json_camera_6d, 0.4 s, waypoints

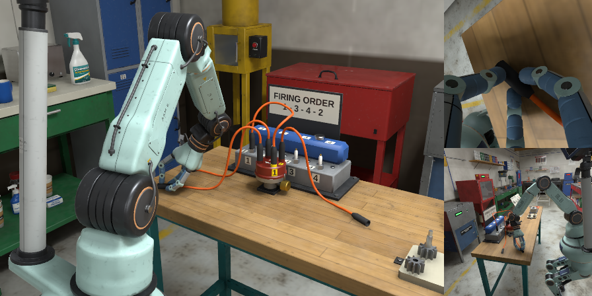R -160 110 1316, -55 76 33, 83 54 14, 19, tips 0 -24 147, 14 2 147, -15 3 148. Base. Camera 1392, -2 -93 -36
{"arm": {"position": [-0.160, 0.110, 1.316], "rotation": [0.069, -0.358, 0.931, 0.831, 0.537, 0.145], "gripper": 0.019, "thumb": [0.000, -0.024, 0.147], "index": [0.014, 0.002, 0.147], "middle": [-0.015, 0.003, 0.148]}, "base": [0.000, 0.000, 0.000]}

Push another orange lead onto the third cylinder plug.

{"arm": {"position": [-0.110, -0.013, 1.248], "rotation": [-0.094, -0.682, 0.725, 0.871, 0.297, 0.392], "gripper": 0.004, "thumb": [0.000, -0.024, 0.147], "index": [-0.002, 0.002, 0.140], "middle": [0.002, 0.001, 0.140]}, "base": [0.000, 0.000, 0.000]}
